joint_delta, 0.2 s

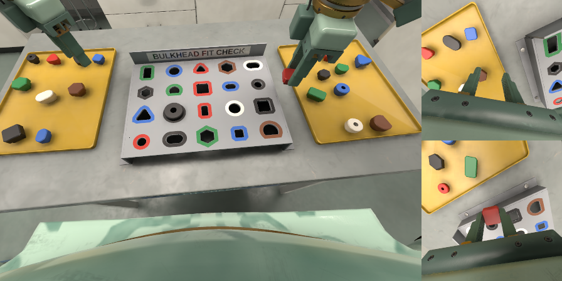R joints 108 47 -78 120 -125 127 130, 452 -186 102, 0 1 -100, -98 18 0, 31. L joints 113 54 -86 101 140 -123 55, 529 288 96, -1 0 -100, -58 -82 1, 44. Torso joints 199. Base. Head -2 66. Camera 190 -2 358, 41 -2 -91, -4 -100 0

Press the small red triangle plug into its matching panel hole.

R498410499470494497526469 L494510505431484488462500
